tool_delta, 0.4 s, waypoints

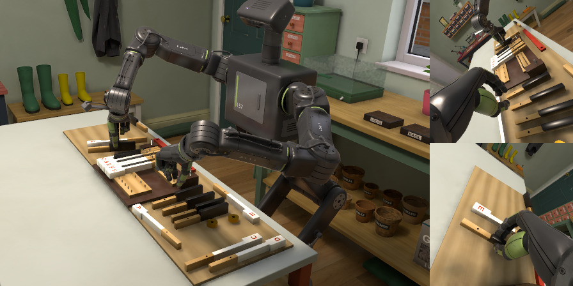R -330 633 1445, 0 100 1, -25 -1 97, 16, tips 15 31 124, 24 62 126, 6 62 125, -10 40 67, -21 39 60. L -84 555 1042, -11 98 16, 62 19 -76, 15, tips 15 -31 124, 24 -62 125, 7 -62 126, -10 -40 66, -21 -39 60. Base. Camera 675, 1 40 92, 100 -4 0

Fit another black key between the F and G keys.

R500500500500500500484t500505500i500493500m500494500r500500500l500500500 L500500500t500500500i501499501m500500500l500500500 B500500500
